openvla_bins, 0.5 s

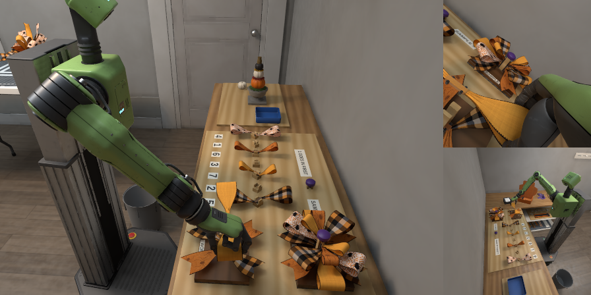R 21 256 779, 11 88 46, 99 -9 -5, 43, tips 15 15 124, 24 76 125, 6 70 125, -10 43 56. Base. Camera 1593, 0 -84 -54

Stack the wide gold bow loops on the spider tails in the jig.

129 128 129 128 128 128 76 128 128 128 128 128 128 128 128 128 128 128 128 128 128 118
